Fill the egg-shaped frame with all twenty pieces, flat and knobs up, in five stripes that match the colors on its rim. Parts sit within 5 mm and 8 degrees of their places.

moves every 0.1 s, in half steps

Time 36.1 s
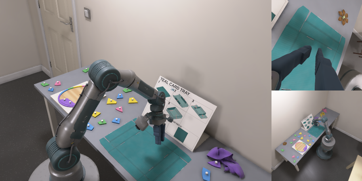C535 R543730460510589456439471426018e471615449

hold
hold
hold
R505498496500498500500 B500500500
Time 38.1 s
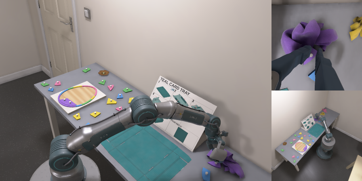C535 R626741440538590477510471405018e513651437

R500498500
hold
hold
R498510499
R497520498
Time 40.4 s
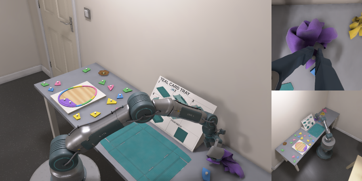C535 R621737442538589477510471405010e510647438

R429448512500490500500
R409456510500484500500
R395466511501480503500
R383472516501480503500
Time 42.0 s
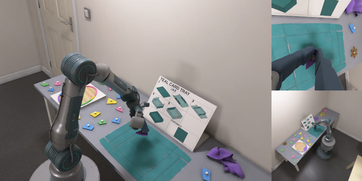C535 R523725481542589482524470408010e448604441

R385502572501514503500
R385504572501516503500
R386506573501518503500
R385506575501520503500
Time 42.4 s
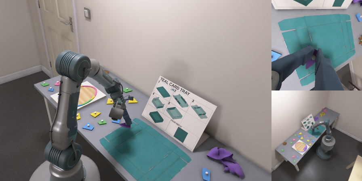C535 R499726497539589477512470405010e442605448

R384504577501520503500
R385506575501522503500
R387506576501524503500
R386506578501524503500
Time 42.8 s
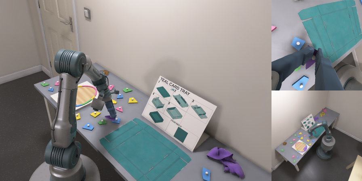C535 R475728513535589471496470405010e436608460

R386506578501524503500
R384508577502526501500
R384508577502528501500
R386506578501528503500
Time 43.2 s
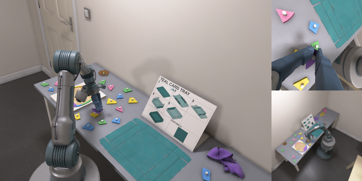C535 R450729530529589465478470407010e429615474

R386506578501528503500
R384508577501530503500
R384508577502530501500
R385506575502530501500
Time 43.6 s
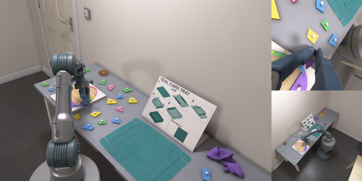C535 R426731547521589460459471414010e421626488

R385506575501532503500
R384506577501534503500
R383506576502534501500
R385506572502534501500
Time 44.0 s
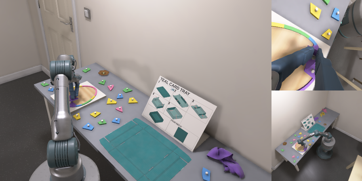C535 R402732563511589456439471426010e412642501

R389506568501534503500
R407508557501528503500
R428508544502522501500
R456506525502514501500
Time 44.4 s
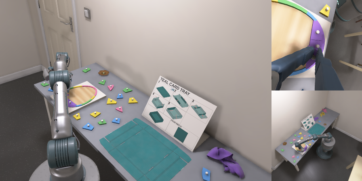C535 R384734575502589455426471439010e404663511

R478504510501508503500
hold
hold
hold
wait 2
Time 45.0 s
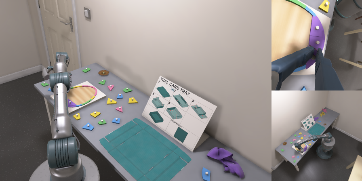C535 R382735576500589455425470440010e404668513

R503498495
hold
hold
R502496497
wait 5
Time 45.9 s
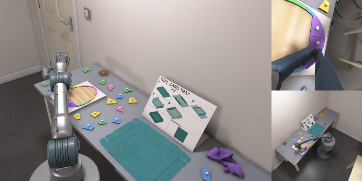C535 R382735576500589455425470440010e404667513

R501506494501504498500
R501516494503506499500
R500518496
R502516497
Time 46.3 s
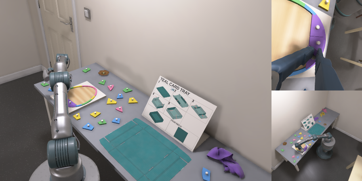C535 R382738576499590456424471442010e404666512

R502516497
R502512497
R498506492
R494502487
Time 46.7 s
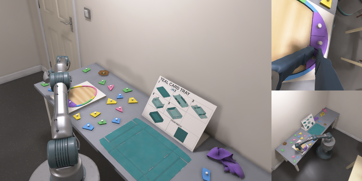C535 R382741575499590456424471442010e404666512

R493500489
R497500494
hold
hold
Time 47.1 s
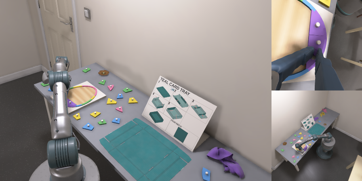C535 R381741574499590456424471442010e403665512

hold
R500498496500500500510
R500498496500500500504
hold
hold
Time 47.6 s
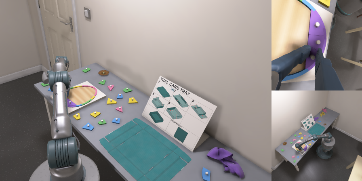C535 R381741574499590456424471442016e403665512

hold
hold
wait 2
R501486498
R502474497
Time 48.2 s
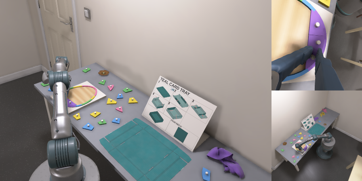C535 R381741574499590456424471442014e403665512

R503466495
R508464493500502500503
R523472483500506500500
R544482468502512501500
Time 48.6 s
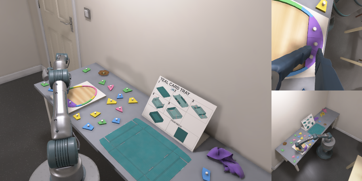C535 R383735573499590456423471444017e405659510

R570490450503520502500
R594492437503526502500
R605496429505530503500
R609496427505530503500
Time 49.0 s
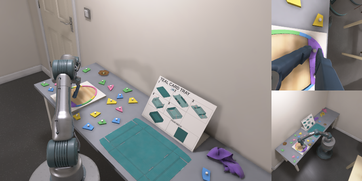C535 R401734560489591460414471458017e417638499

R613496424503530502500
R613496424503530502500
R613496424504530500500
R612496426504532500500
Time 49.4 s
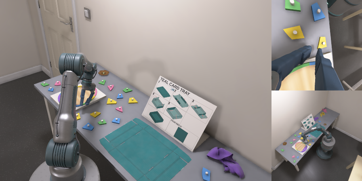C535 R425734544479592467407470478017e432624485

R612496426504532500500
R614496427504530500500
R614496427503530499500
R614498427503530499500
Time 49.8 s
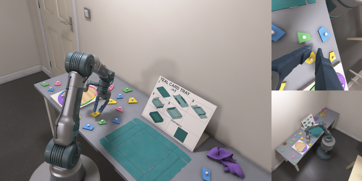C535 R449734528470592476405469500017e444616472

R614498427504530498500
R614498427504530498500
R614496427504530498500
R615498428504530498500
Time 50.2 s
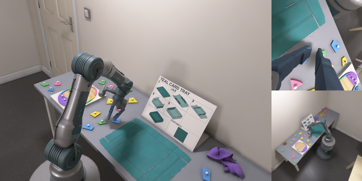C535 R474734512466593487407469521017e454612460

R615498428504530498500
R617498429505530496500
R615498428505530496500
R615498428502530497500
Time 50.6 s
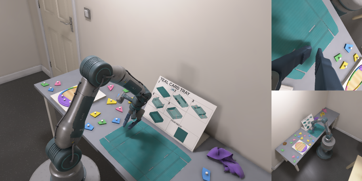C535 R498734495465594499414468540017e464612450

R617498429502530497500
R617498429503530495500
R617498429503530495500
R617498429503530495500
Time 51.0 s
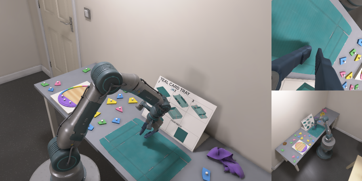C535 R523734479467594510425468558017e476615442

R617498429503530495500
R615498428501530494500
R618498427501530494500
R618500427503530495500
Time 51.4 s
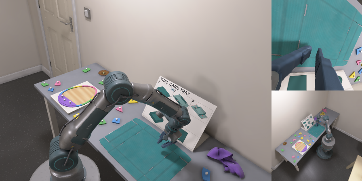C535 R548734463473594519440468573017e487621433

R618506427503530495500
R618510427501532494500
R620514428501532494500
R618518427501530494500
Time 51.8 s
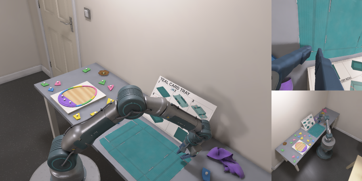C535 R573736447481595526458468585017e501632424

R615520428501530494500
R612520430502530492500
R596516442500526493500
R572512456499518495500
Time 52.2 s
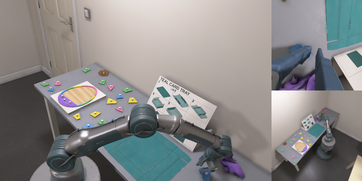C535 R596740431490595530476468592017e512648415

R544506475500512496500
R523502488
hold
R501498498499500497500
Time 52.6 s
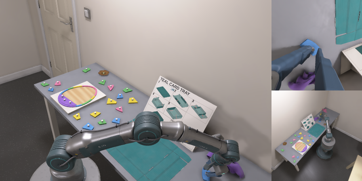C535 R603742428493595531480468593017e516654413

R498498499
hold
hold
hold
R495496501
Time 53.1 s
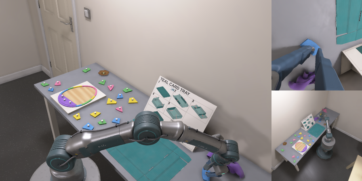C535 R603742428494595531480469593017e515653413

hold
hold
hold
R496510500
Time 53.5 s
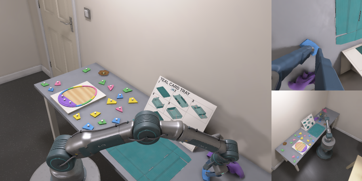C535 R602742428494595531480469593017e515653413

R495522501
R495524501
R498518499
R498510499
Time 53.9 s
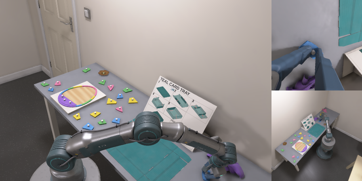C535 R602747428494595531480469593017e516654414

hold
hold
R498496499500500500490
hold
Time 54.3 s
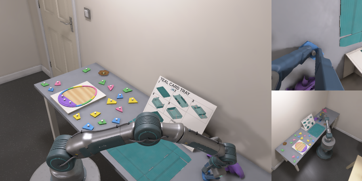C535 R602747428493595531480469593017e516655414

hold
hold
hold
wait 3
R496482500
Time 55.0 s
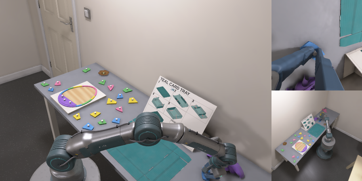C535 R602747428493595531480469593011e516655414

R496466500
R496452500
R493452505
R477452519500502500500
